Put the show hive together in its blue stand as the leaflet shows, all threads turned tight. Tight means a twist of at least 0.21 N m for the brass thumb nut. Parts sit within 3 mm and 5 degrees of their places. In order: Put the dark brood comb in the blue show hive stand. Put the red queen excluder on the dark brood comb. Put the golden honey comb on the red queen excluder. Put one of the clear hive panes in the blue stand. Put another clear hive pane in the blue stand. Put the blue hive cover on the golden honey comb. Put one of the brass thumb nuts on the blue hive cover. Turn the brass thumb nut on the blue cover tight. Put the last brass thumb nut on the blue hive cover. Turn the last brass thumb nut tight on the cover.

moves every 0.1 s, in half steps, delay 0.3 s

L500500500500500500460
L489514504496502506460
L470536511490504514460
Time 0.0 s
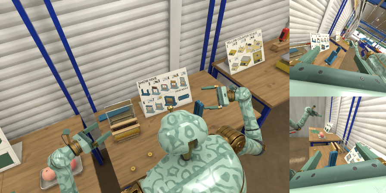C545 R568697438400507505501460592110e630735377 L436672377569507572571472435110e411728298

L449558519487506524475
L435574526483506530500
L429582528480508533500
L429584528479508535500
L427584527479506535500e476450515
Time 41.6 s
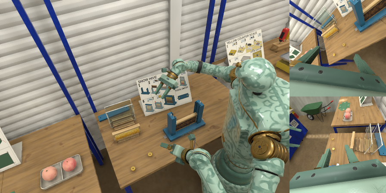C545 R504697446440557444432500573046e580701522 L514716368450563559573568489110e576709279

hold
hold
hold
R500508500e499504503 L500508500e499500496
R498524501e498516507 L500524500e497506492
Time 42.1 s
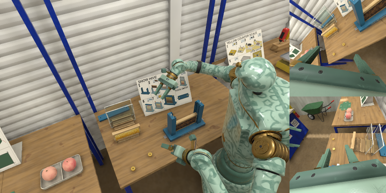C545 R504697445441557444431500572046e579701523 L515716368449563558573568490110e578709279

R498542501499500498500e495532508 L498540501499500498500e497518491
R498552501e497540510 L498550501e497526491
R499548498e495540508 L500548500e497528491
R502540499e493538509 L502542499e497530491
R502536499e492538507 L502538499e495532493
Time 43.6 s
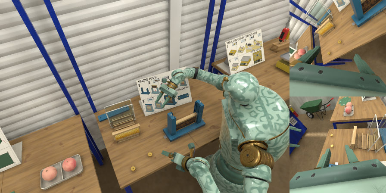C545 R504716445440557444431500573046e576718527 L515734368449563558573568490110e575721275

R455440529491502510500
R447426541488504513500
R450424555487504516500
R459428568487506518500
R473440583488508519500
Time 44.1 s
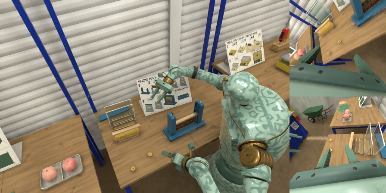C545 R496706450437551441432500573046e574716526 L515734368449563558573568490110e575721275

R485450593486508520500
R501466600485508518500
R512478602489508517500
R522488601491510516500
R529496600491510516500
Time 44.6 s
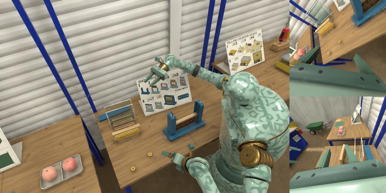C545 R487689471427532440436499577046e578715529 L515734368449563559573568490110e575721275

R532500599490508514500e572518520
R534502596490508514500e565518514
R535504596492508514500e561520509
R536504598492508514500
R534504598490508514500
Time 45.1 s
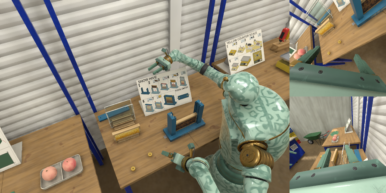C545 R494687499418515444443498582046e597719537 L515734368449563559573568490110e575721275

R534506596490508514500
R534512596492508512500
R535518596493508509500
R535528594496506506500
R533540590498506501500
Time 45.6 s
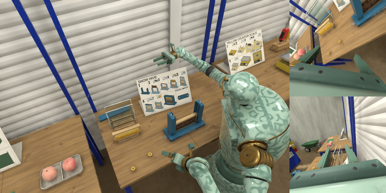C545 R504689527413500451451498587046e610725537 L515734368449563559573568490110e575721275

R531556583499506496500
R529572572501506491500
R524586559505506483500
R522596547509504478500
R519604534512504474500
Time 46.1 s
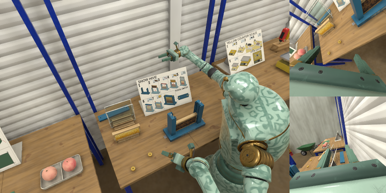C545 R513700552410497457457499590046e615730536 L515734368449563559573568490110e575721275

R515610524512502470500
R513612517513502467500
R510612511513500467500
R511612507513500467500e500500500
R513610506513502467500
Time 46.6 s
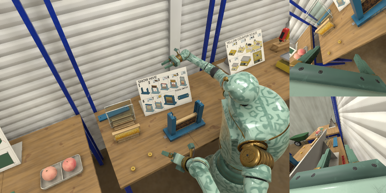C545 R518728562410521461460500592046e620729536 L515734368449563558573568490110e575721275

R511602507514502469500
R511588507511500472500
R508568505509500478500
R508550504507500485500
R505526502505500492500
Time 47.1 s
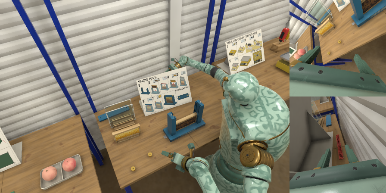C545 R522757564421551466460500592046e621728537 L515734368449563558573568490110e575721275

R503508501
hold
hold
hold
hold
hold
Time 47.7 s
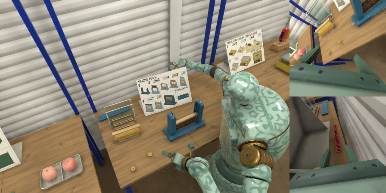C545 R523767565426560468460500592046e619728537 L515734368449563558573568490110e575721275

hold
R500500500
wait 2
R500498500
R495508498
R486530490
R477550485
R475558484
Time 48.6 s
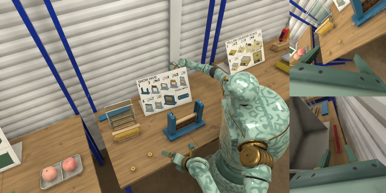C545 R522767565426560468460500592046e618728537 L515734368449563558573568490110e575721275

R475554484500500500500
R478544487
R482536492
R485530493
R487520494
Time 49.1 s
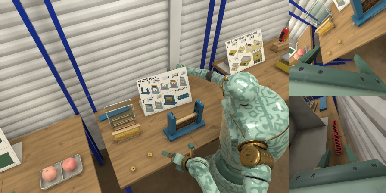C545 R516780560427560467459500591046e612735534 L515734368449563558573568490110e575721275

R495508498
hold
hold
hold
R500500500500500500460
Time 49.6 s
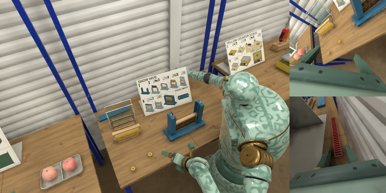C545 R513786559427560467459500591046e607738531 L515734368449563558573568490110e575721275

R500500500500500500460
R500500500500500500472
hold
R504490500
R510472503
R512460504
